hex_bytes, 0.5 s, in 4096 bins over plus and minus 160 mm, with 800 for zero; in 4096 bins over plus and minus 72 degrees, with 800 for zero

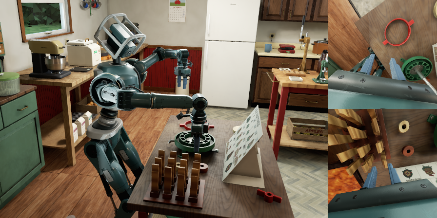R 157 600 1185, 1 100 0, 20 0 98, 32. L 128 517 1894, 1 100 0, 59 -1 -81, 44. Base. Camera 799, 1 34 94, 100 -2 0

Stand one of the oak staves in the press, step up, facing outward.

7EC8338B88067FC7F9B678008008008008008009A1800800800
